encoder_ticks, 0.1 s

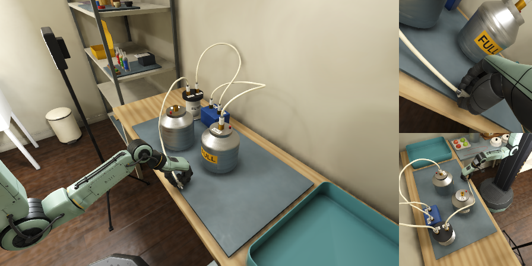R joints 11 -8 112 -14 -68 11, 503 -120 33, -5 -11 -99, 92 -40 0, 17, tips 19 37 148, 31 72 150, 8 73 149, -13 49 76. Torso joints 695. Base. Camera 126 -522 712, 63 48 -61, 60 -80 -2
2177,1954,3318,1889,1272,2175,17,19,37,148,31,72,150,8,73,149,-13,49,76,695,0,0,2048

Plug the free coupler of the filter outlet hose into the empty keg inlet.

2182,1964,3364,1908,1223,2162,1,21,51,144,29,64,148,7,66,147,-13,49,74,695,0,0,2048
